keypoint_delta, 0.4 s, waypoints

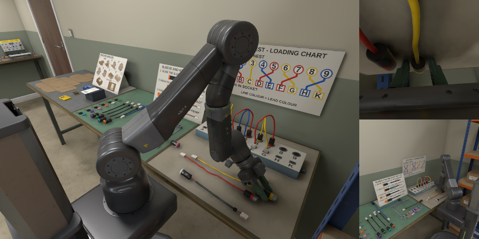R 305 590 460, 53 71 -46, 65 0 76, 35. Base. Camera 605, -1 51 86, 100 2 0

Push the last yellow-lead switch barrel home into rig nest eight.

R500500501523499525477500472 B500500500
